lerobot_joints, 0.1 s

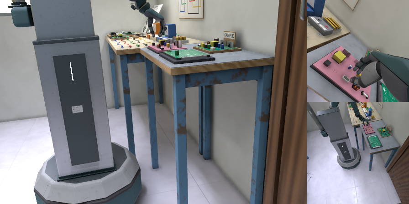R joints 92 31 134 -22 0, 58 -448 885, 0 0 -100, -4 -100 0, 18, tips 15 30 125, 24 63 125, 6 63 125. Torso joints 673. Base. Camera -1368 -69 993, 92 -22 -31, -25 -97 -6
{"j1.pos": 92.2, "j2.pos": 31.3, "j3.pos": 133.9, "j4.pos": -22.0, "j5.pos": 0.1, "grip.pos": 18, "thumb_x.pos": 15.0, "thumb_y.pos": 30.4, "thumb_z.pos": 124.6, "index_x.pos": 23.9, "index_y.pos": 63.2, "index_z.pos": 125.2, "middle_x.pos": 6.2, "middle_y.pos": 63.1, "middle_z.pos": 125.3, "t1.pos": 673.1, "forward.pos": 0.0, "left.pos": 0.0, "turn_left.pos": 0.0}

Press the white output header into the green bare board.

{"j1.pos": 92.2, "j2.pos": 33.3, "j3.pos": 133.8, "j4.pos": -23.8, "j5.pos": 0.0, "grip.pos": 18, "thumb_x.pos": 15.2, "thumb_y.pos": 30.8, "thumb_z.pos": 124.8, "index_x.pos": 23.9, "index_y.pos": 63.4, "index_z.pos": 125.2, "middle_x.pos": 6.2, "middle_y.pos": 63.5, "middle_z.pos": 125.2, "t1.pos": 673.1, "forward.pos": 0.2, "left.pos": 0.0, "turn_left.pos": 0.0}
